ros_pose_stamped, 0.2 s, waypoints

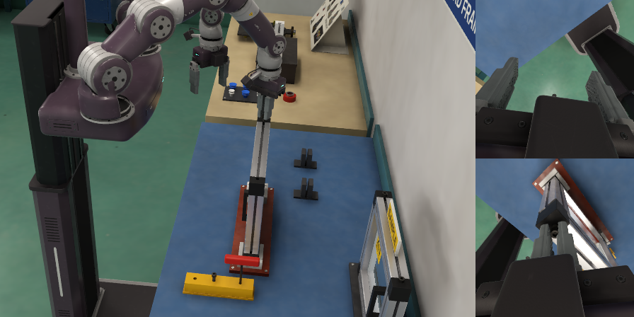R 448 104 316, 0 1 -100, 86 -51 0, 11. L 274 164 363, -1 -3 -100, -74 -67 3, 94. Base. Camera 424 -1462 1191, -2 83 -55, 100 7 6
right_pose: {position: {x: 0.4475, y: 0.1040, z: 0.3163}, orientation: {x: -0.870, y: -0.493, z: -0.001, w: 0.003}}
right_gripper: {position: 0.0112}
left_pose: {position: {x: 0.2735, y: 0.1642, z: 0.3631}, orientation: {x: 0.915, y: -0.403, z: -0.001, w: 0.015}}
left_gripper: {position: 0.0937}
base: {forward: 0.0000, left: 0.0000, turn_left: 0.000}

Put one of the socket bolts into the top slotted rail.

right_pose: {position: {x: 0.4475, y: 0.1043, z: 0.3108}, orientation: {x: -0.870, y: -0.493, z: -0.002, w: 0.003}}
right_gripper: {position: 0.0003}
left_pose: {position: {x: 0.2737, y: 0.1642, z: 0.3631}, orientation: {x: 0.915, y: -0.403, z: -0.002, w: 0.014}}
